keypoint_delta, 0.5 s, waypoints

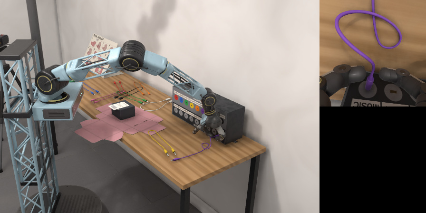R 308 1074 1892, 21 97 15, -67 3 74, 20, tips 0 -23 158, 30 125 157, 0 20 160, -30 124 157. Base. Camera 1112, 0 42 91, 100 0 0

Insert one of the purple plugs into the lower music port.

R499499501491500511510499490t500507500i500500500m500492500r500500500 B500500500
